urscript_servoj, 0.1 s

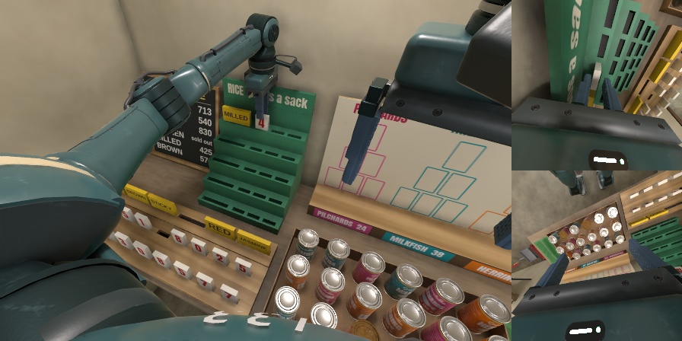R joints 123 16 -81 107 -54 97 -84, 288 3 471, 0 0 -100, 0 100 0, 110. L joints 79 35 -55 49 63 -102 107, 613 376 287, 5 1 -100, -99 -16 -5, 22. Torso joints 491. Base. Head 34 43. Camera 98 47 624, 60 41 -68, 56 -83 0
servoj([2.1435, 0.2746, -1.4105, 1.8688, -0.9467, 1.6843, -1.4649]) # right
rq_move(0) # right
servoj([1.3800, 0.6130, -0.9612, 0.8522, 1.0972, -1.7806, 1.8628]) # left
rq_move(204) # left
set_torso([0.491])
set_base([0.000, 0.000, 0.0000])
set_head([0.5988, 0.7492])

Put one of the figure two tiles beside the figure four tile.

servoj([2.1445, 0.2735, -1.4100, 1.8691, -0.9460, 1.6841, -1.4635]) # right
servoj([1.3756, 0.6716, -0.9304, 1.0008, 1.1236, -1.8617, 1.9356]) # left
rq_move(194) # left
set_head([0.5979, 0.7481])
